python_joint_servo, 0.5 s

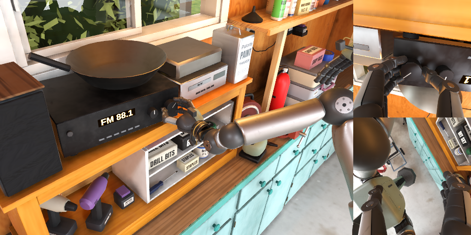R joints 162 10 -118 69 78 107 -21, 331 40 223, 9 26 -96, 89 -46 -4, 126, tips 0 -75 145, 23 74 147, 0 74 147, -23 74 147. L joints 143 -16 136 101 50 -45 96, 762 316 74, 99 -15 0, 15 99 -5, 41, tips 0 28 144, 23 -19 145, 0 -31 147, -23 -22 145. Torso joints 945. Camera 134 930 614, 58 -60 -55, -70 -71 3
right.servo_j([2.829, 0.172, -2.065, 1.208, 1.354, 1.873, -0.359])
right.gripper.move(0.126)
right.move_thumb(0.000, -0.075, 0.145)
right.move_index(0.023, 0.074, 0.147)
right.move_middle(0.000, 0.074, 0.147)
right.move_ring(-0.023, 0.074, 0.147)
left.servo_j([2.502, -0.279, 2.376, 1.771, 0.870, -0.794, 1.669])
left.gripper.move(0.041)
left.move_thumb(0.000, 0.028, 0.144)
left.move_index(0.023, -0.019, 0.145)
left.move_middle(0.000, -0.031, 0.147)
left.move_ring(-0.023, -0.022, 0.145)
torso.move(0.945)

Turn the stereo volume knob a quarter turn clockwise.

right.servo_j([2.829, 0.174, -2.062, 1.208, 1.349, 1.875, -0.362])
left.servo_j([2.512, -0.281, 2.383, 1.778, 0.867, -0.790, 0.910])
left.gripper.move(0.026)
left.move_thumb(0.000, 0.001, 0.134)
left.move_index(0.023, -0.014, 0.143)
left.move_middle(0.000, -0.008, 0.141)
left.move_ring(-0.023, -0.012, 0.143)
